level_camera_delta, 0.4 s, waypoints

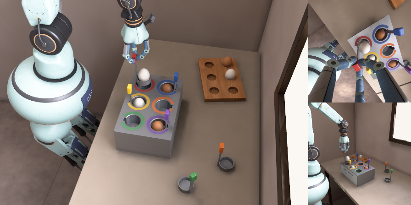R -67 831 952, 2 100 1, 32 0 -95, 11, tips 0 -16 146, 3 2 144, -18 10 146. Base. Camera 1088, 0 75 66, 100 1 0

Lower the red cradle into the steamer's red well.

R500506500499500500489t500516492i488492491m517484489 B500500500
